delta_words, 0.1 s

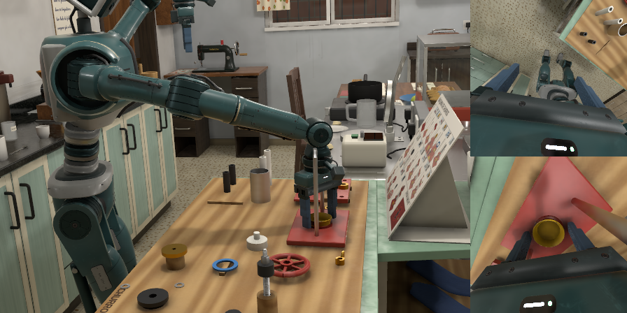R 170 519 1274, 2 100 0, -80 1 -60, 73. L -156 148 1820, 0 100 0, 13 0 -99, 110. Base. Camera 1442, -2 27 96, 100 6 0

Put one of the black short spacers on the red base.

R up 13 L right 0
